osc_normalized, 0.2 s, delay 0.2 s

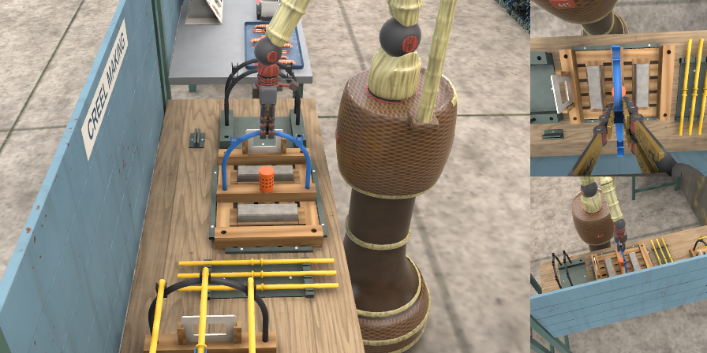R 453 132 287, 0 0 -100, 0 100 0, 15. Base. Camera 532 1703 1324, -4 -79 -61, -100 4 1

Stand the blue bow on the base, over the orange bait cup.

[0.000, 0.000, 0.000, 0.000, 0.000, 0.000, 0.55, 0.000, 0.000, 0.000]
